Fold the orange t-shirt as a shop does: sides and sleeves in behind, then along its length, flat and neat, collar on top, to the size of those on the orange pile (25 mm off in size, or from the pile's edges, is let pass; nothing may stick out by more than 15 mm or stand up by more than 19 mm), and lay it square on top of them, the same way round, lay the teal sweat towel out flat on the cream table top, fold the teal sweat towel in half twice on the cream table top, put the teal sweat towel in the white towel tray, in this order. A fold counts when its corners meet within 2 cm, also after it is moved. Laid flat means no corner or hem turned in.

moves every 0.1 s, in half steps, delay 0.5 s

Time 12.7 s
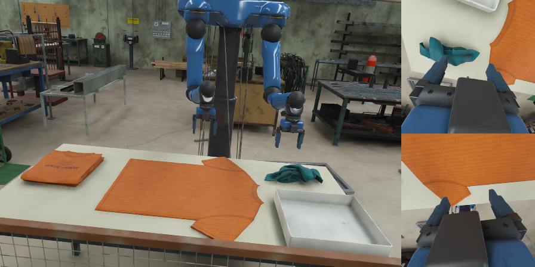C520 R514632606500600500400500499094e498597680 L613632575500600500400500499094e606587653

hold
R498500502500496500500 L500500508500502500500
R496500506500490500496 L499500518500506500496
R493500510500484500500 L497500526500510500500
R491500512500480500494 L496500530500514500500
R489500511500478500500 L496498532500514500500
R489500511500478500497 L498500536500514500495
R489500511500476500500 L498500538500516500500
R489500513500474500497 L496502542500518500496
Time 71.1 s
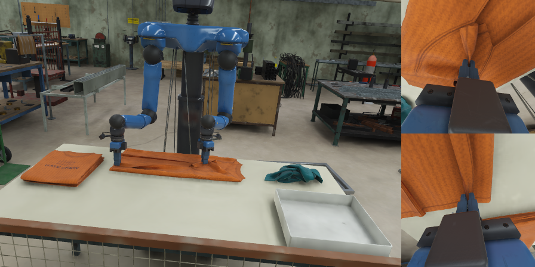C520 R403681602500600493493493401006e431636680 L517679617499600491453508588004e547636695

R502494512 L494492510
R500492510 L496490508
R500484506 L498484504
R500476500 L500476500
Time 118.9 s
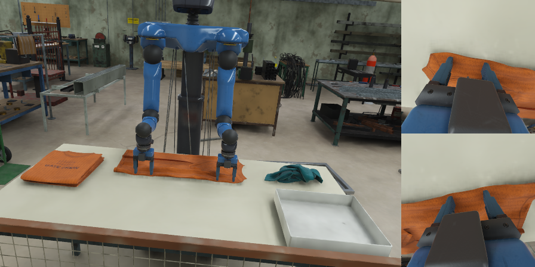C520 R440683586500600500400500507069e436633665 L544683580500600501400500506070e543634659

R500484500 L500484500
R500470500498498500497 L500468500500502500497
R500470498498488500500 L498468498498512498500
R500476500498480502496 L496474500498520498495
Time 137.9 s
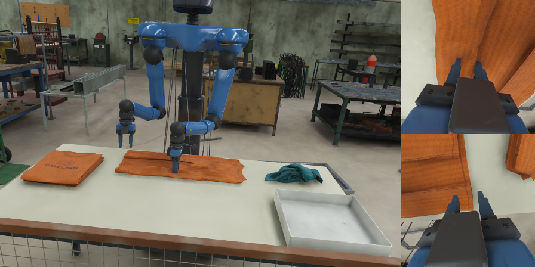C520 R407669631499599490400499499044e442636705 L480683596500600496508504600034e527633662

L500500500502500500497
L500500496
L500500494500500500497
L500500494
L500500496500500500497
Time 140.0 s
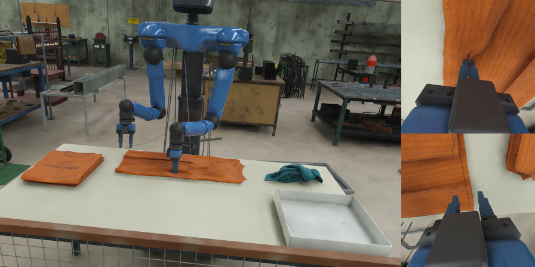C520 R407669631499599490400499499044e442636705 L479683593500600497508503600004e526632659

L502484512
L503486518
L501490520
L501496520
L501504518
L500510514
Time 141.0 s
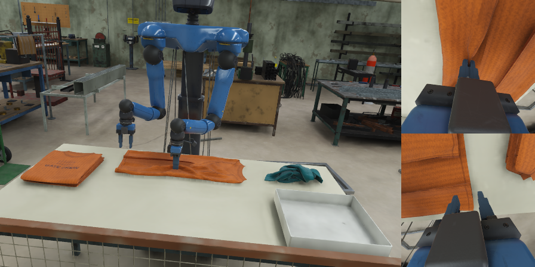C520 R407669631499599490400499499044e442636705 L480680599500600497508503600004e527634663

hold
hold
L500498500500500500512
L500496500500500500526
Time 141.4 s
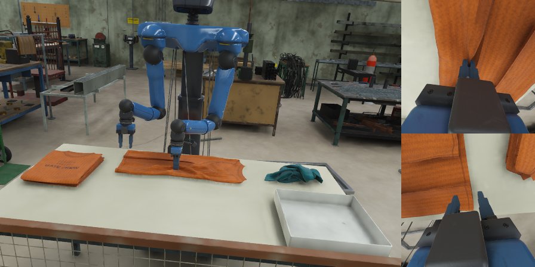C520 R407669631499599490400499499044e442636705 L480682600500600497508503600004e528634665

L500496504
L500496510500500500540
L502494514
L502492514500500500532
L500488508
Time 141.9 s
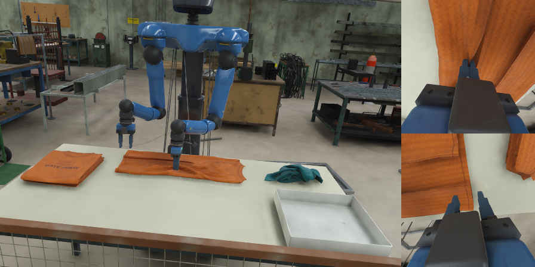C520 R407669631499599490400499499044e442636705 L480681600500600497508503600004e528634664

L500482504
L500474500
L500470496
L500480496
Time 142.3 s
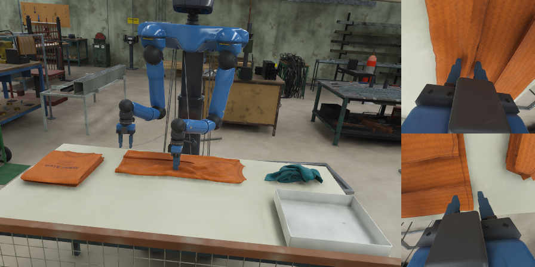C520 R407669631499599490400499499044e442636705 L480680602500600497508503600047e529635666

hold
hold
hold
R500500502 L490496498500506500500
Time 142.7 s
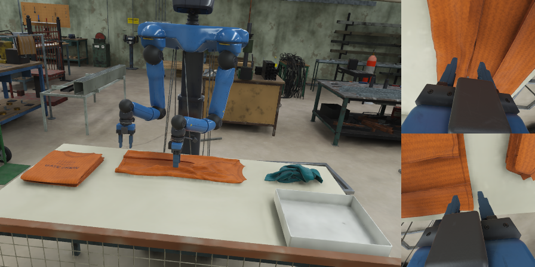C520 R407669631499599490400499499044e442636705 L480675602500600497508503600050e529634666

R502500504 L480494495498514498500
L476494491498518498500
R500500504 L474494491500520500500
R502500506 L470492489500522500500
L468492489498522498497
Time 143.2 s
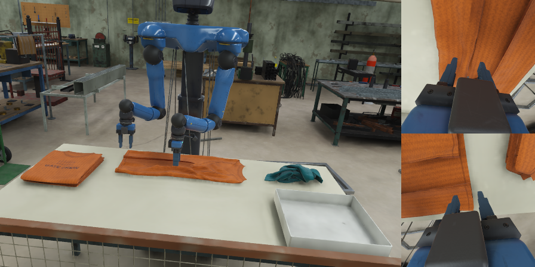C520 R407669631499599490400499499044e442636705 L480674602500600497508503600050e528634665

R502500504500502500500 L466492489498524498500
R502500506 L464492489498526498500
R502500508 L460490489498528500500
R502500506 L458492487498530500500
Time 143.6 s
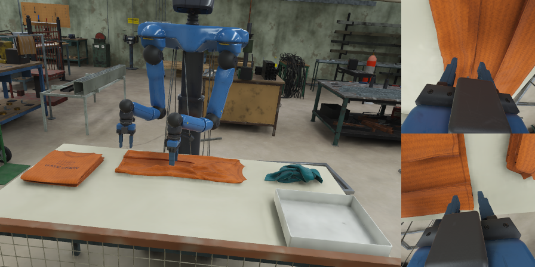C520 R407669632499599490400499499044e442636706 L474673600500600496522504597050e524633661

R504500506 L458494489498532498500
R504500506500502500500 L456492489496532498500
R502500508 L452492489496532498500
R502500508 L450496492498532498500
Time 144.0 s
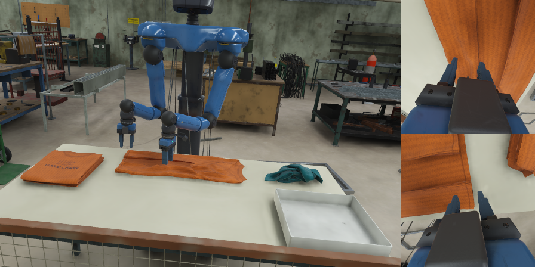C520 R408669633499599490400499500044e443635707 L466671598501600495540505591047e518630657

R504500506 L452498491498534500500
R504500506500502500500 L452498491498534500500
R502500508 L450498494500534498500
R502500508 L450498494500534498497
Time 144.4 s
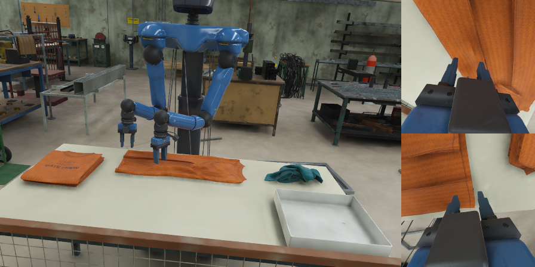C520 R408669634499599490400499501044e444635708 L458670595500600493559506581047e513628655

R502500506 L452498493500532498500
R504500506500502498500 L452500495500532498500
R504500506 L452500495500530498497
R502500506 L454498495498530498500
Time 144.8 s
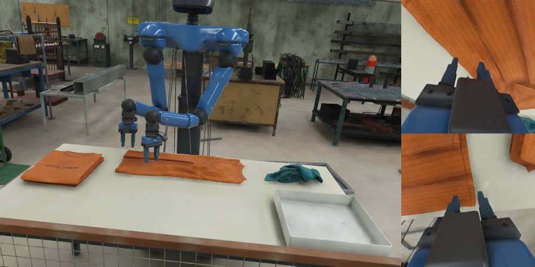C520 R409669636499599490400499502044e444635710 L447669593499600491578506563047e506623651

R502500506 L458498495498528498500
R502500506 L460498497500526498500
R502500506500502500500 L460498497500526498500
R502500506 L462498497500524498500
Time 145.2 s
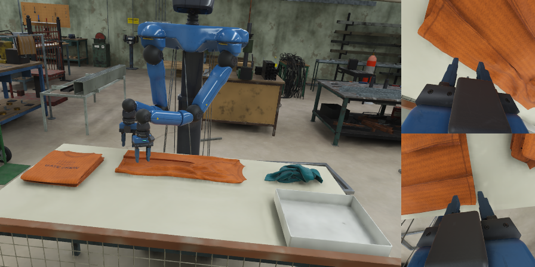C520 R410669638500599490400500503044e446634711 L435669592500600492592504538044e496615646

R502500504 L466500497500522500500
R502500504 L468500499500520500500
R502498504 L472498499500518498500
L476498499500514498500
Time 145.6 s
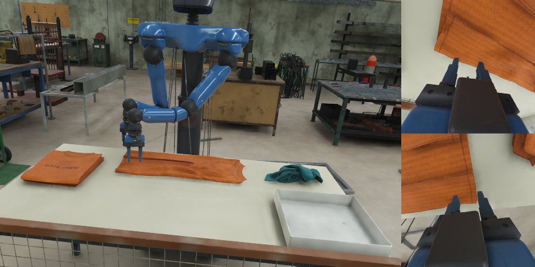C520 R410669639500599490400500503044e446634713 L425669591500600492598502518044e488608643

L486500500500508500500
L496500500
R502500500
hold
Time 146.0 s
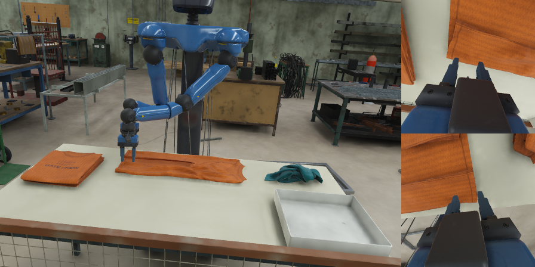C520 R410669640499599490400500504044e447633714 L418669591500600492600500501044e482599641

hold
hold
L502498500
R506500500 L506498500 B500497500
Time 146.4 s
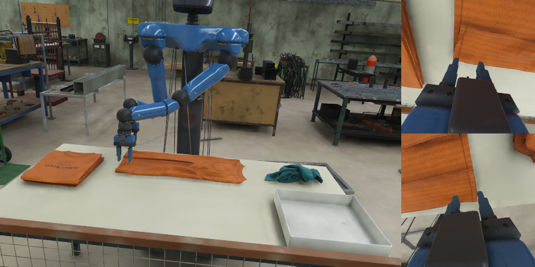C520 R410669640500599490400500504044e447633714 L415669591500600492600500496044e480597640

R512500500 L512500500 B500494500
R516500500 L516500500 B500492500
R518500499 L520500499 B500490500
R524500499 L522500497 B500488500
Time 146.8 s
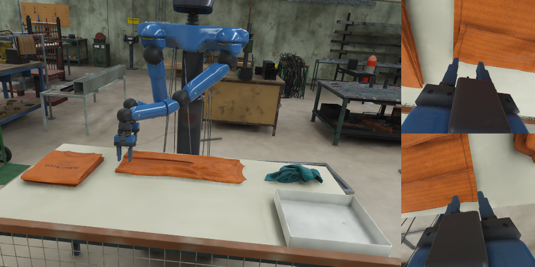C520 R411669640500599490400500504044e447633714 L415669591500600492600500496044e480597640

R528500499 L526500497 B500486500
R528500497 L528500499 B500485500
R528500497 L530500499 B500485500
R528500499 L528500497 B500486500
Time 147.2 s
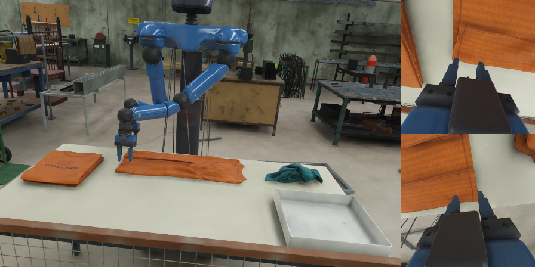C520 R411669640499599490400500504044e443633716 L416669590499600492600500496044e481602642

R526498499 L526500497 B500487500
R524498497 L524500499 B500489500
R520500497 L522500499 B500491500
R516500500 L516498500 B500493500
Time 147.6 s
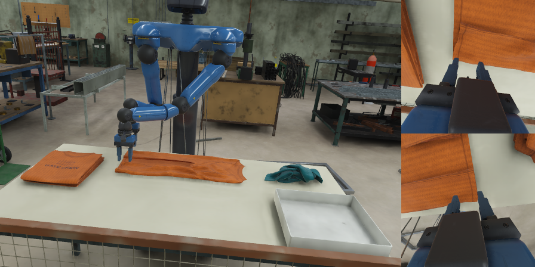C520 R411669640499599490400500504044e434632719 L415669591499600492600500496044e479608644

R512498500 L510500500 B500495500
L506500500
hold
hold
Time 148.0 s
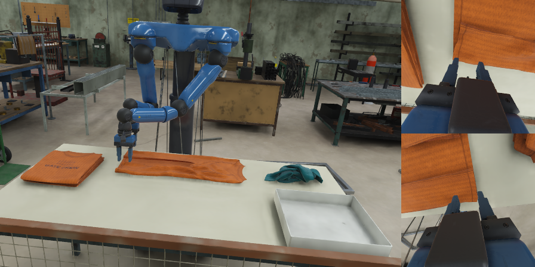C520 R411669640499599490400500504044e426632721 L415669590499600492600500496044e478612645

hold
hold
L498500500
hold
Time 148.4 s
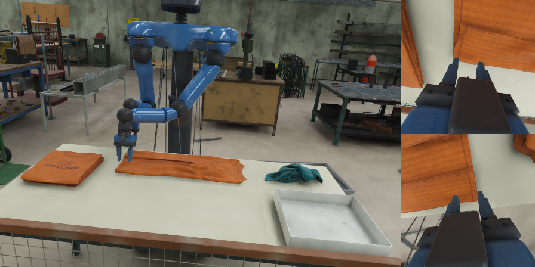C520 R411669640500599490400500504044e424632722 L415669591500600492600500496044e478613645

hold
hold
hold
hold
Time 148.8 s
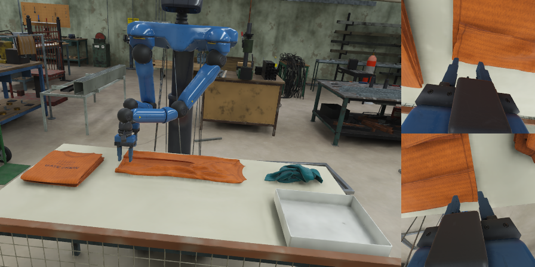C520 R411669640500599490400500504044e424632722 L416669590500600492600500496044e478613645

hold
hold
hold
hold
hold
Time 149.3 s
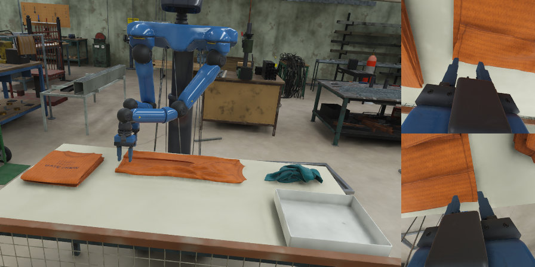C520 R411669640500599490400500504044e424632722 L415669590500600492600500496044e478613645

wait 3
R500506502502500500500 L494504498502500500500
R500512504504502500496 L488510496504502500497
R498518506508504500500 L484516496506502500500
R498522506508504500494 L482520497506502500500
R498524504508504500500 L484522496506504500500
R500526504510502500500 L486524496506504500497
R500526504508502500500 L492524498506502500500
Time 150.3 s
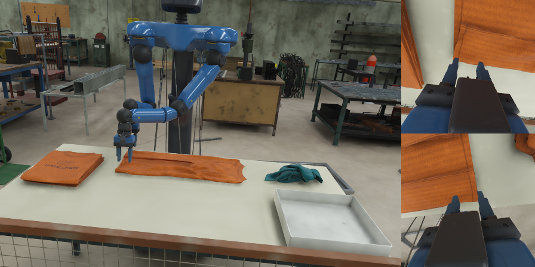C520 R411670640499600491400500504044e424632722 L414670590500600493600500495044e477611644

R500526502 L496526500
R500526502 L500526502
R500522502 L500524502
R500518500 L500522500
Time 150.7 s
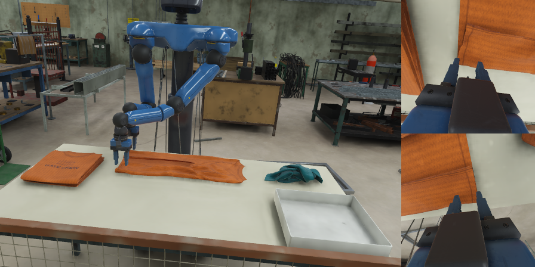C520 R410676641500600498400500507038e423633720 L411676589500600498600500493038e472604640

R500516500 L500518500
L500510500
hold
R500504500
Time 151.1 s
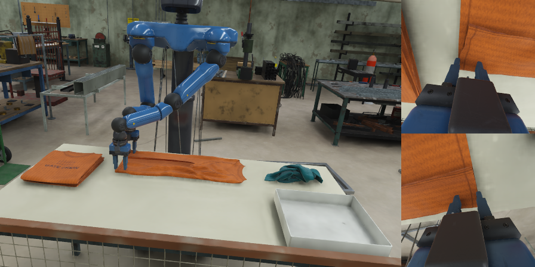C520 R410682642500600500400500508038e423633720 L410681589500600500600500493038e470600638

hold
hold
hold
hold
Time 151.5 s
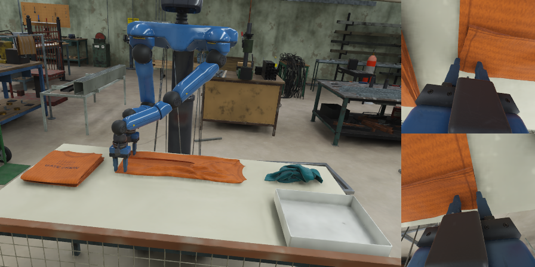C520 R410683642499600500400499508038e423632720 L410683589500600500600500493038e469598637

R500504500500500498494 L502504500502502500494
hold
L500504502500500500500
R500504500502500500500
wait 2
R502504500500500500495 L502504500500500498495
R504504500 L504504500
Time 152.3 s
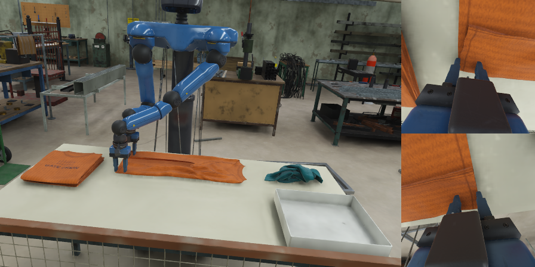C520 R410683642500600499400500508038e424632720 L410683589500600500600500492032e468598637

R504504500500500500494 L506504500500500500495
R506504500 L508504500
R508504500500500498495 L508504500502500500494
R508504500 L508504500
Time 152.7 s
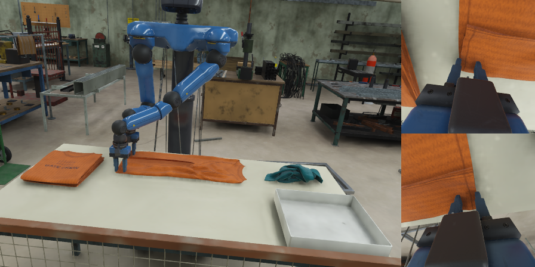C520 R410683642500600500400500508028e423633720 L410683589500600500600500492028e468598637

R506504500502500500494 L508504500500500500495
R506504500 L508504500
R506504500500500500495 L508504500500500498495
R506504500 L508504502
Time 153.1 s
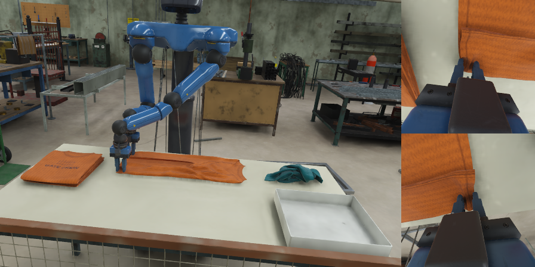C520 R411683642500600500400500508018e423632721 L411683589500600500600500492018e470600638

R506504500500500498497 L508504502500500500497
R508504500 L510504500
R508504500 L510504500
R506504500
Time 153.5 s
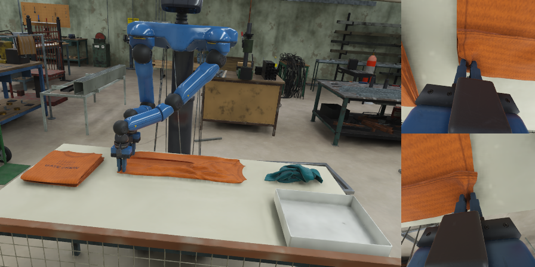C520 R412683642499600500400499508013e422633720 L412683589499600500600501492013e471602638

R504504500502500500497 L504504500502500498497
hold
hold
R502498500498500498500 L506498500500500500500
